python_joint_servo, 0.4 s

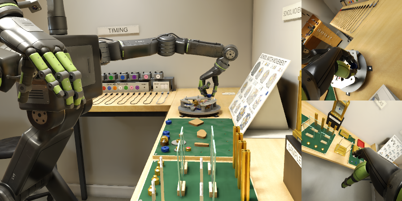R joints -16 79 59 115 86 -97 16, 350 -457 254, 0 0 -100, 100 0 0, 96, tips 15 -12 123, 21 106 124, 4 106 125, -13 107 122, -28 104 102. L joints 97 46 -116 43 100 -115 165, 459 513 69, 0 0 -100, 99 -12 0, 19, tips 15 -29 125, 24 -63 126, 6 -63 126, -10 -41 66, -21 -40 59. Torso joints 428. Base. Camera 684 -835 344, -36 91 -21, 93 35 -5
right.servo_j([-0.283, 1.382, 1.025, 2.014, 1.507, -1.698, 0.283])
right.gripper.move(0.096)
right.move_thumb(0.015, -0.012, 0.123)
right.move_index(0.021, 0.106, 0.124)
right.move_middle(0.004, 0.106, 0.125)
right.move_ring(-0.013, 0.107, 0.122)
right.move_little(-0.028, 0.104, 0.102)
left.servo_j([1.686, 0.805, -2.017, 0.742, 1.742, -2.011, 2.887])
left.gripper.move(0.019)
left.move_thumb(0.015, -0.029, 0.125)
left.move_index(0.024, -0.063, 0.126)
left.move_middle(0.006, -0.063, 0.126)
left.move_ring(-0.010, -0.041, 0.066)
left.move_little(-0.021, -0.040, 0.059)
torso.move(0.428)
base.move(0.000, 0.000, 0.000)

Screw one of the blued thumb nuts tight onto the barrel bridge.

right.servo_j([-0.283, 1.380, 1.025, 2.016, 1.505, -1.698, 0.283])
left.servo_j([1.747, 0.873, -2.056, 0.989, 1.606, -1.937, 2.716])
left.gripper.move(0.002)
left.move_thumb(0.015, -0.039, 0.122)
left.move_index(0.023, -0.059, 0.124)
left.move_middle(0.006, -0.060, 0.124)
left.move_ring(-0.010, -0.041, 0.063)
left.move_little(-0.021, -0.040, 0.057)
torso.move(0.429)
